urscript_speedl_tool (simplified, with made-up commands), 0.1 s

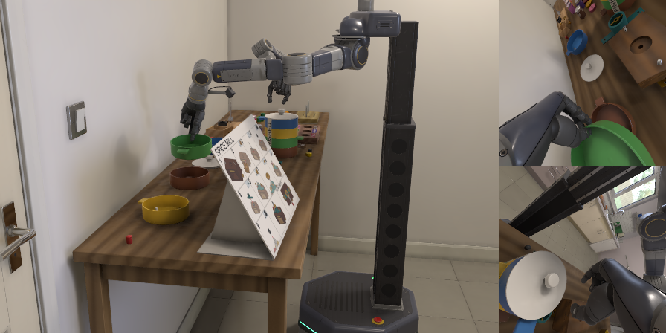R 107 362 2143, -23 89 -38, 85 0 -52, 27, tips 15 17 124, 15 76 126, 6 43 74, -10 40 66, -21 39 59. L -197 430 1806, -24 94 -25, 11 -23 -97, 0, tips 16 -36 125, 25 -50 126, 6 -50 124, -10 -43 56, -22 -42 51. Base. Camera 596, 0 28 96, 100 0 0

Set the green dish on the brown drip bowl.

right: speedl(in_tool([0.000, 0.000, 0.000, 0.00, 0.00, 0.00]), a=5)
right: rq_move(182)
right: set_thumb([0.000, 0.000, 0.000])
right: set_index([0.000, 0.000, 0.000])
right: set_middle([0.000, 0.000, 0.000])
right: set_ring([0.000, 0.000, 0.000])
right: set_little([0.000, 0.000, 0.000])
left: speedl(in_tool([-0.038, 0.003, 0.034, 0.01, 0.01, -0.04]), a=5)
left: rq_move(255)
left: set_thumb([0.000, 0.000, 0.000])
left: set_index([0.000, 0.000, 0.000])
left: set_middle([0.000, 0.000, 0.000])
left: set_ring([0.000, 0.000, 0.000])
left: set_little([0.000, 0.000, 0.000])
set_base([0.000, 0.000, 0.00])
